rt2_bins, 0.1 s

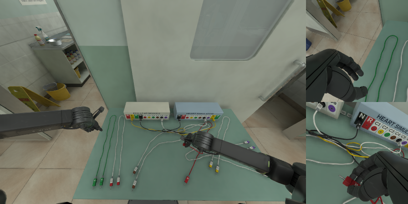R 387 -200 76, -17 22 -96, 91 -35 -24, 8, tips 13 29 104, 20 49 105, 6 49 105, -9 35 47, -18 35 42. L 433 310 173, 1 -30 -95, -48 -84 26, 19, tips 12 -23 104, 20 -55 105, 5 -55 106, -8 -34 55, -18 -33 50. Base. Camera 134 1 695, 70 0 -71, 1 -100 0

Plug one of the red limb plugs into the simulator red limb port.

0 133 127 128 127 128 114 255 128 128 128 128 128 128 128 128 128 128 128 128 128 128 128 128 128 128 128 128 128 194 128 128 128 128 128 128 128 128 128 128 128 128 128 128 128 128 128 128
